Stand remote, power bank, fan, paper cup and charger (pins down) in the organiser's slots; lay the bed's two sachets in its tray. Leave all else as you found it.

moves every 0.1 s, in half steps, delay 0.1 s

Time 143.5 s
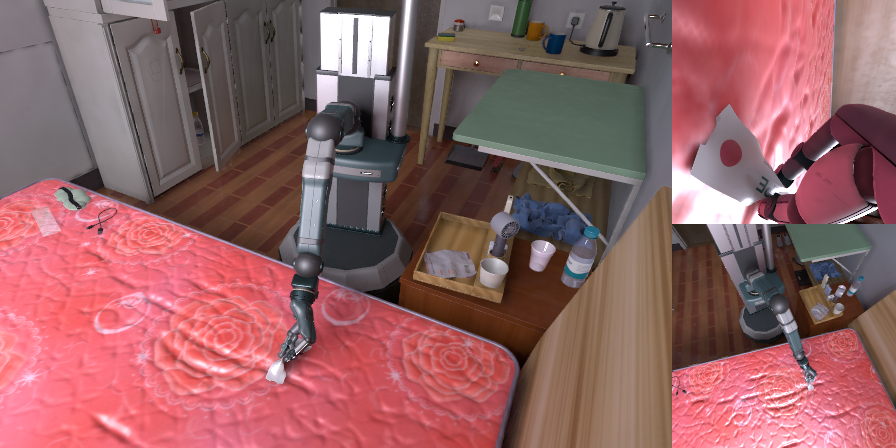C534 R473728441439567458557500418000t514538625i519553626m506544564e496623540

R500446503t501508498i499491497m500501500
R501452502m500500501
R501470502503500500500t503509498m500500502
hold
hold
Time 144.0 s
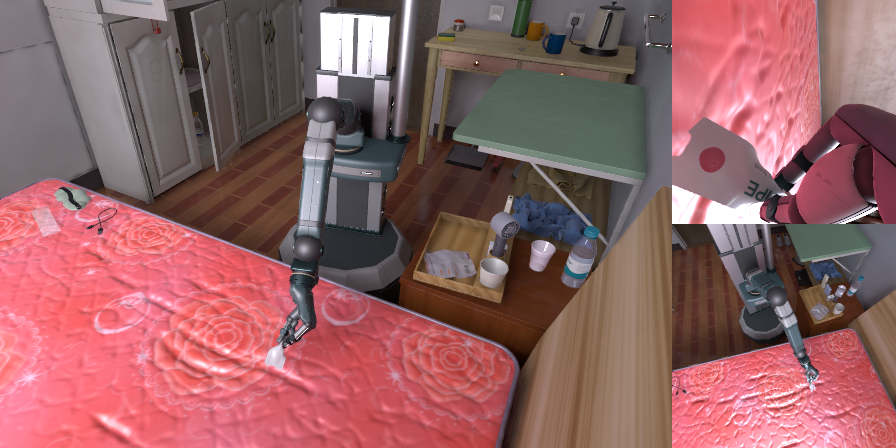C534 R473717441439567458557500418000t513537625i516553626m506545565e497613543

Rm500500501
hold
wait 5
R526494507500496500500
R554486513500492500500
R577478520502490499500
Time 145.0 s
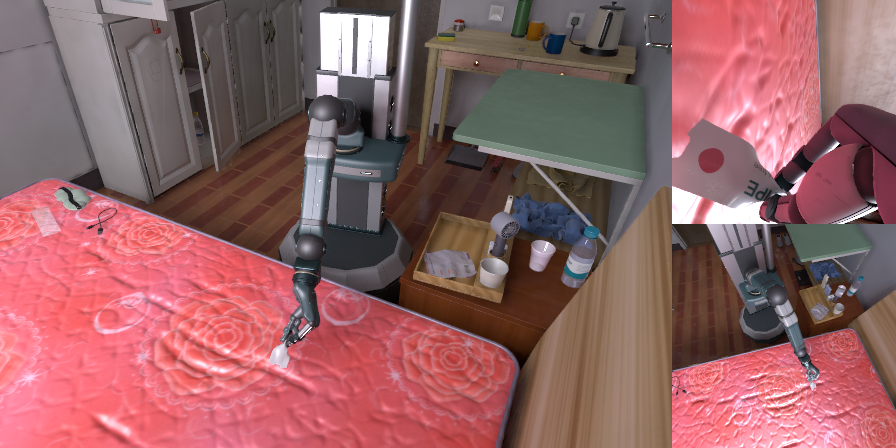C534 R477716442440567457559501419000t513537625i516553626m506545566e498611544

R591476525502488499500
R596474531502486499500t503509497
R597474535502486499500
R597472538502486499500t503510497i502490497
R596472541502484499500t503512496i502489496m500500499
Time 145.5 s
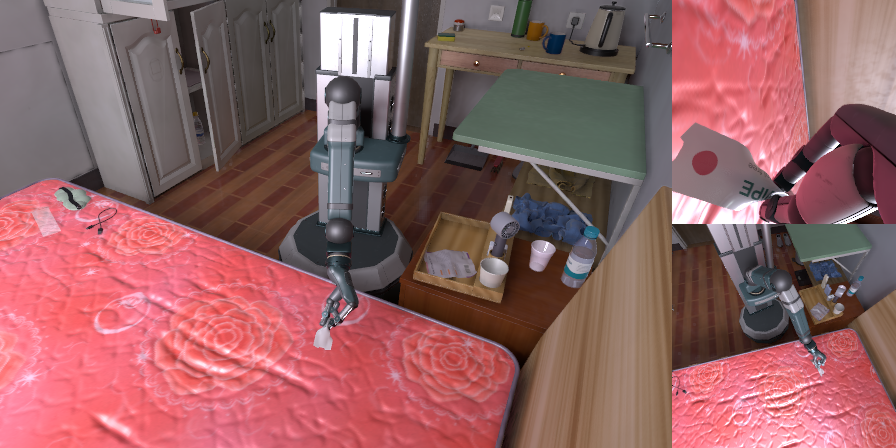C534 R502709450447568450569500427000t513537625i516552626m506545566e508601548

R593474543502484499500t503513496i502488496m500500498
R591474547502486499500t503515495i502487495
R590472551503486498500t503518495i502486495m500500498
R589472554503484498500
R589474557502484499500
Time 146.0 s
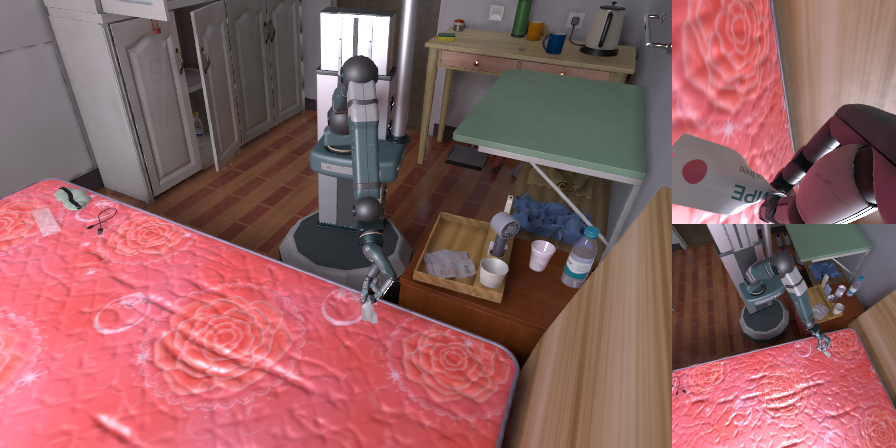C534 R528701463456570444579500438000t513536625i517552626m506545563e518590556

R586476560502484499500
R583476562502484499500
R582478565502482499500
R584482566503482498500
R582484570503482498500
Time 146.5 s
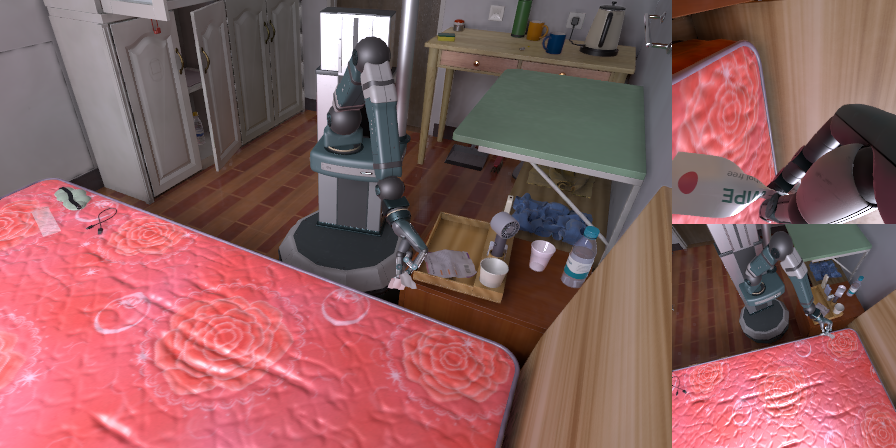C534 R551695480466571438588500452000t513537625i516552626m506545563e527581567

R579486573503482498500
R577488574502480499500
R577490577503480500500
R574494579504480499500
R572498581503480498500
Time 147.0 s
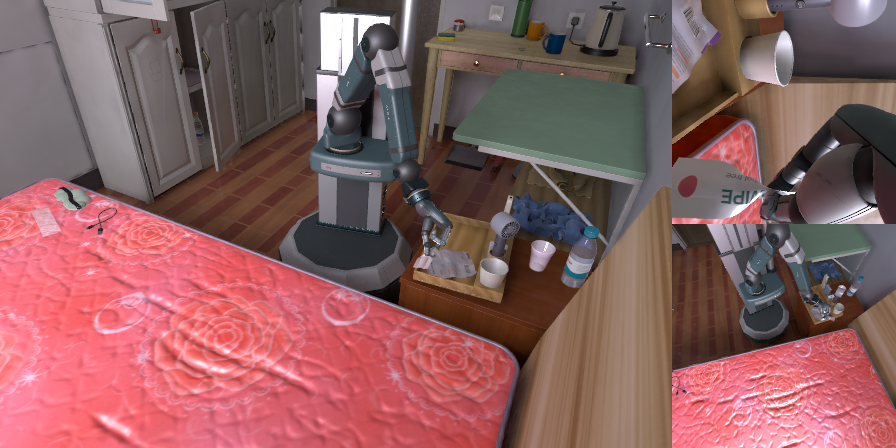C534 R572691501478573435595500469000t513537625i516552626m506545563e533574579

R570500585503478498500
R567504587503478500500
R564508587503478500500
R563512588504478499500
R559514591504478499500
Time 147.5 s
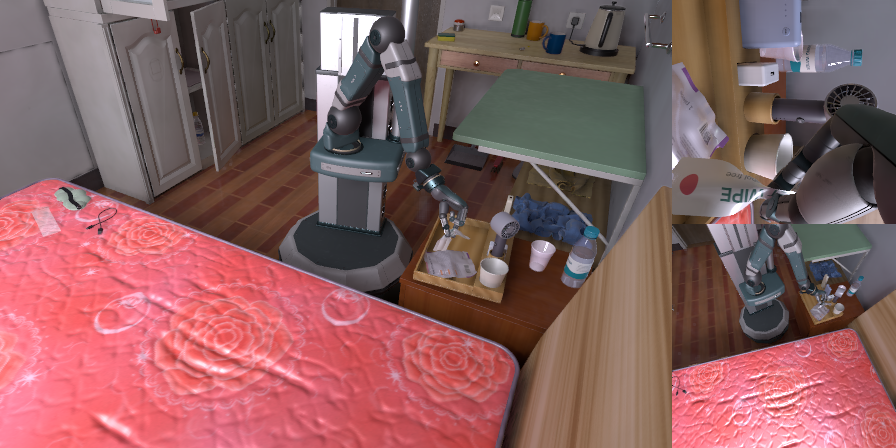C534 R590692524492574433599500488000t513537625i517552626m506545563e538572588

R555514594504478499500
R550516598503478498500
R544520598502476499500
R538526593503478500500
R527544573503484500500
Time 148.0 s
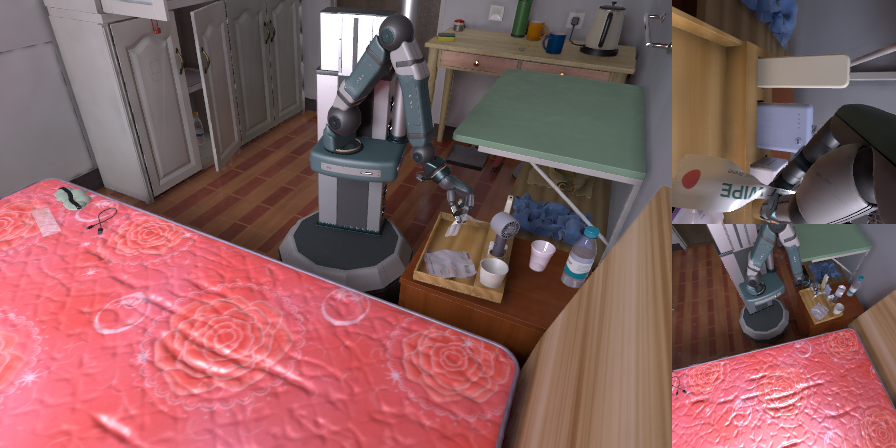C534 R603697549506576435600500509000t513537625i517552626m506545563e545572595

R517562550503488500500
R511572527t503514495i502487495
R504570512t503513496i502488496
R501566504t503509497i502492497
R501556502m500500501
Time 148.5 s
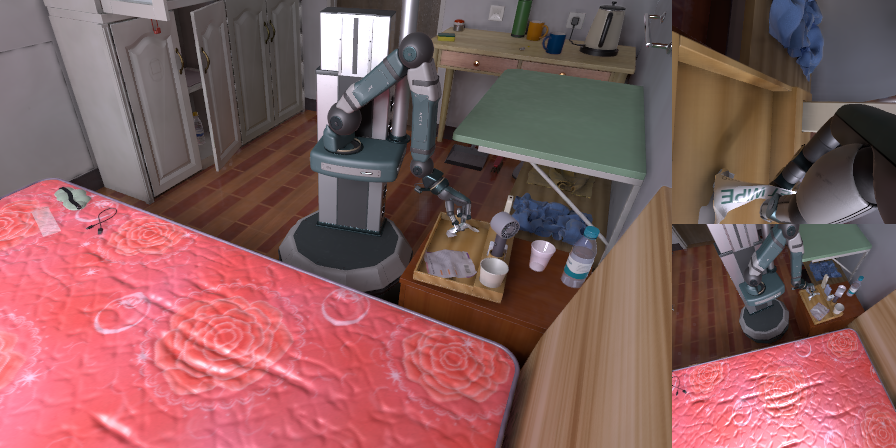C534 R606714558510577437599500517000t513537625i516552626m506545563e560583591

R501534502m500500502
Rt503509498
Ri500491497m500500502
hold
hold
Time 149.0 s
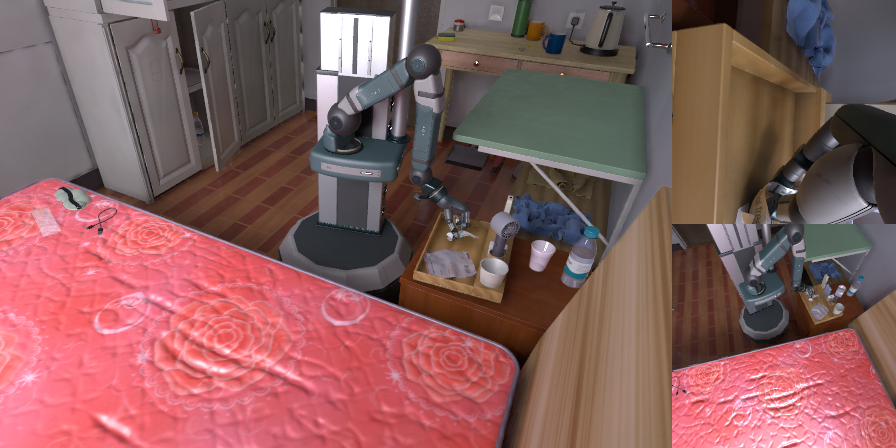C534 R606720558511577437599500517000t512538625i516553626m506545565e566590588

Rt503508498i501492498m500500501
R500502500t503502499i500499499m500499503
Rt503494499i499509500m500499507
Rt503491499i498515500m500499508
Rt503490499i499516499
Rt501494500i499509499
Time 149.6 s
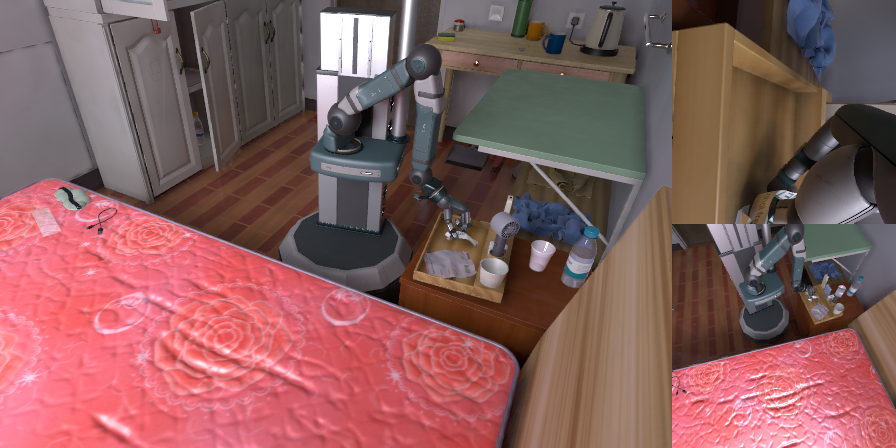C534 R606721558511577437599500517003t514533624i516558626m506543572e566590588

Ri500503500
R500498500
R500490500
R498480501t500495500i500504500
R498470501t500496500
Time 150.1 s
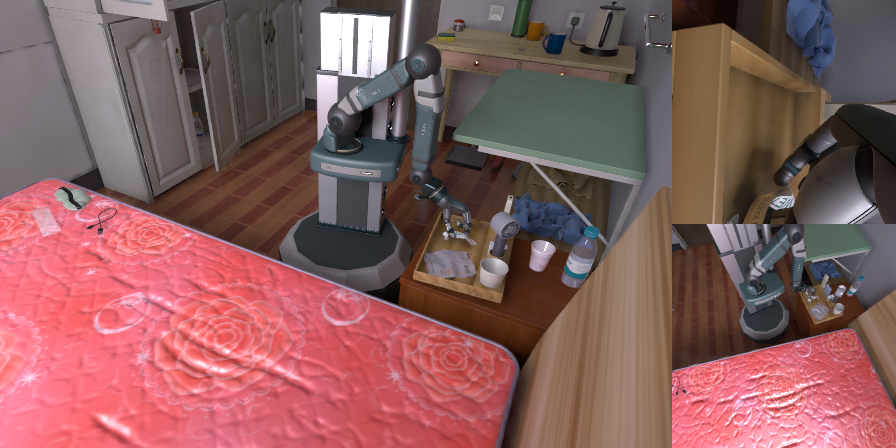C534 R606720558511577437599500517013t515527624i515567625m506543575e565589588

R500458500t500495500i500505500
R500440500t500496500
R500426500t500496500i500504500
R500430500
R499444498
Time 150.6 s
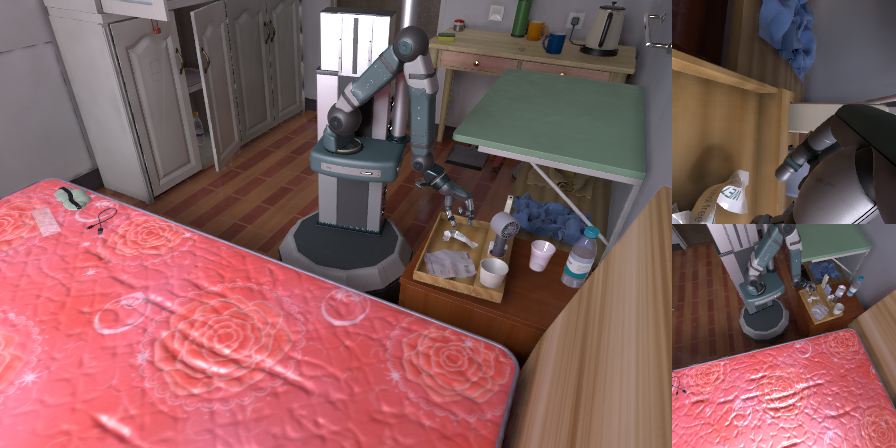C534 R606706558511577437599500517022t515521624i515573626m506543575e555577594

R500466497
hold
hold
hold
R499492498t500498500i500502500
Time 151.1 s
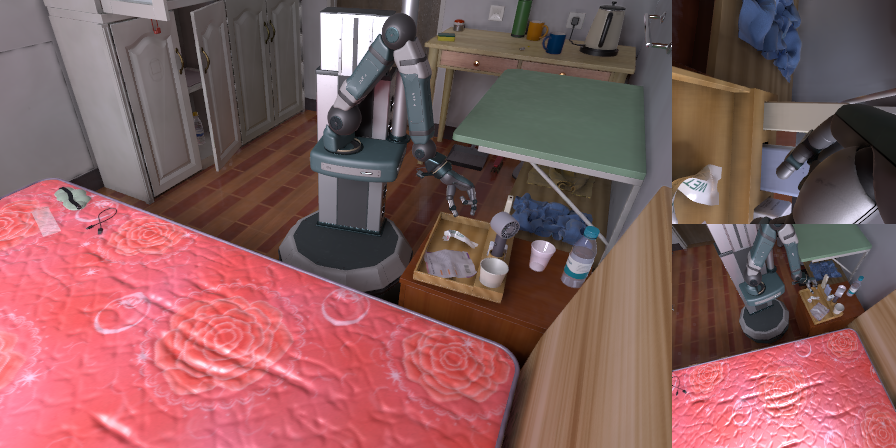C534 R606698558511577437599500517025t515519624i515575625m506543575e548572599

R498484497t500495500i500504500
R498480497
R499478496500502500500t500495500i499505500
R498476494t500496500
R496474495t500495500i500505500
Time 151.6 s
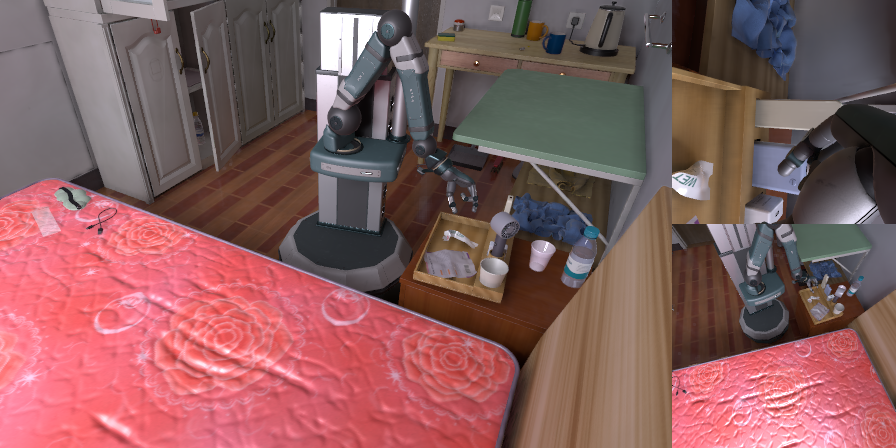C534 R606694557510577437599500516032t515515624i515579625m506543575e544569600

R496476495t500496500
R498476494500502500500t500495500i500505500
R499476496i500504500
R499476496t500495500i500505500
R498476494500502500500i500504500
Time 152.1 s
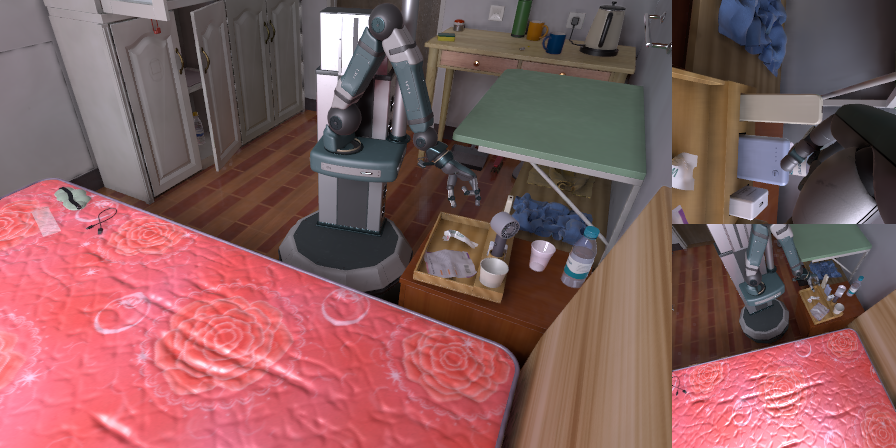C534 R605687556509577436599500515042t515508624i515586626m506543575e538566604

R496476495t500495500i500505500
R498478497i500503500
R499482496
R499488496
hold
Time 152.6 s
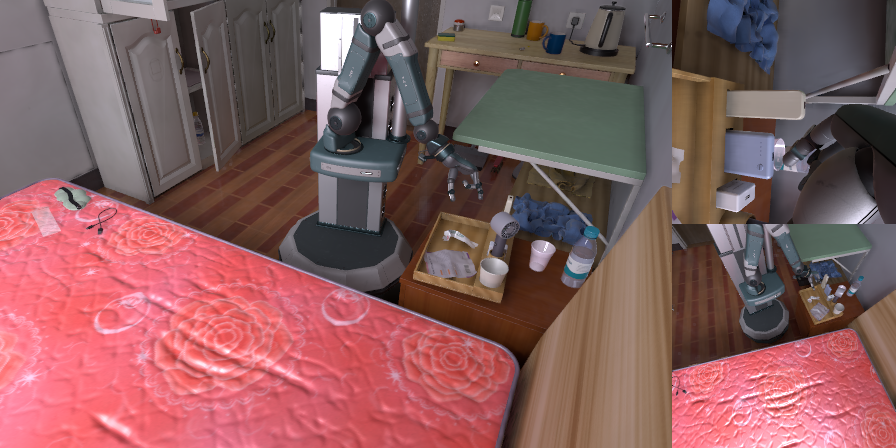C534 R605681555509577436599500514050t515503624i515591626m506543575e532564607

hold
hold
hold
hold
hold
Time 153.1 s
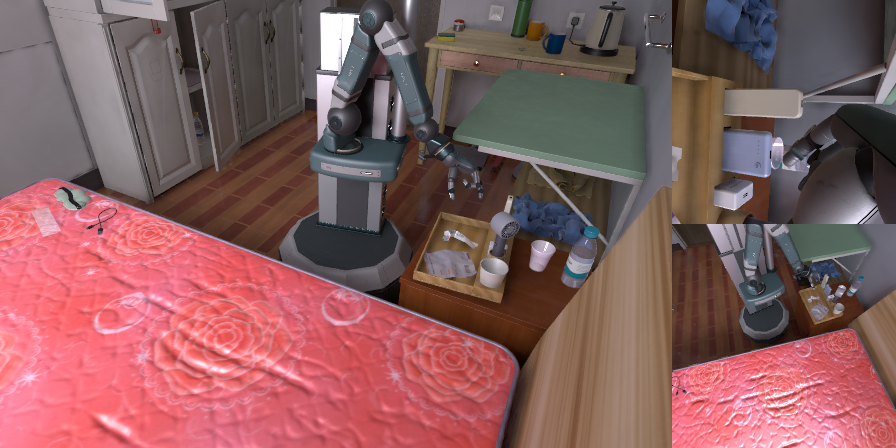C534 R605681555509577436599500514050t515502624i515591626m506543575e532564607

hold
hold
hold
hold
hold
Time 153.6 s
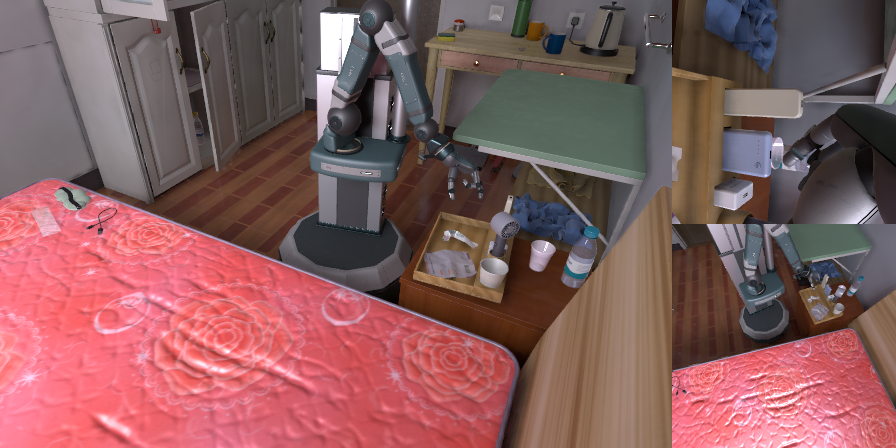C534 R605681555509577436599500514050t515502624i515591626m506543575e532564607

done
